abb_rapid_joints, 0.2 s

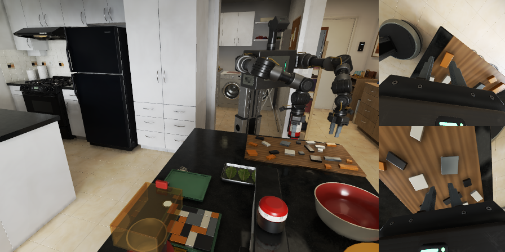R joints 93 27 -111 98 -70 0 122, 523 -211 1013, 0 0 -100, -62 79 0, 30. L joints 93 -3 -124 63 -60 17 50, 595 53 991, -1 0 -100, 94 -35 -1, 38. Torso joints 886. Base. Camera 1292 -1223 1496, -85 39 -36, 41 91 0
T_ROB_R: MoveAbsJ [92.9,26.9,-111.0,97.6,-70.3,0.1,122.1], vmax, fine, tool0;
T_ROB_R: g_MoveTo 29.8;
T_ROB_L: MoveAbsJ [92.9,-3.1,-123.6,63.5,-60.3,17.4,49.7], vmax, fine, tool0;
T_ROB_L: g_MoveTo 37.8;
Set_torso [886.4];
Set_base [0.0,0.0,0.0];

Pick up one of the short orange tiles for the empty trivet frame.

T_ROB_R: MoveAbsJ [92.9,26.7,-111.0,97.6,-70.3,0.1,122.2], vmax, fine, tool0;
T_ROB_L: MoveAbsJ [91.7,-7.2,-126.9,57.0,-58.1,20.8,40.7], vmax, fine, tool0;
